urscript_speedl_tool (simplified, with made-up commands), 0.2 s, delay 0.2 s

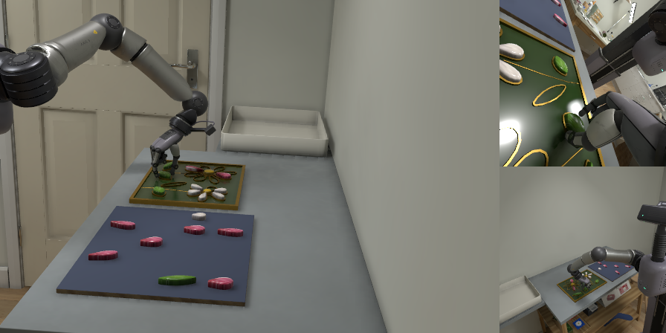R -200 497 1503, 0 100 0, -80 0 -59, 20, tips 13 17 104, 12 62 105, 5 36 57, -9 36 50. Base. Camera 520, 2 30 95, 100 -5 0

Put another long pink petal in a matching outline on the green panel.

speedl(in_tool([0.043, 0.037, -0.059, -0.01, 0.00, 0.22]), a=5)
rq_move(190)
set_thumb([-0.005, 0.004, 0.000])
set_index([0.000, 0.000, 0.000])
set_middle([0.000, 0.000, 0.000])
set_ring([0.005, -0.004, 0.011])
set_base([0.000, 0.000, 0.00])
